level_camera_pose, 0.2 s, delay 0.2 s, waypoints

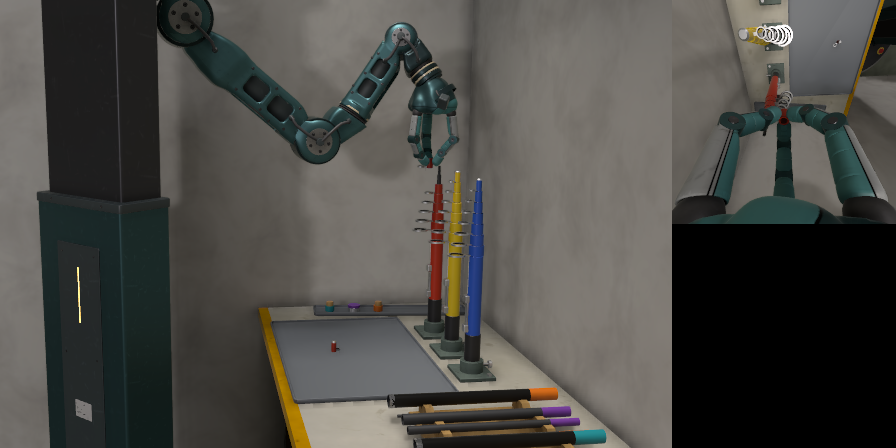R 193 164 1733, -1 100 3, -92 -2 40, 8, tips 0 -13 152, 11 6 151, -10 6 152. Base. Camera 548, 0 17 99, 100 -1 0
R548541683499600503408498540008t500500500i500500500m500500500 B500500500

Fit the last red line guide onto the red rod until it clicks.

R554538695500600500401500511000t500507497i491495495m509495496
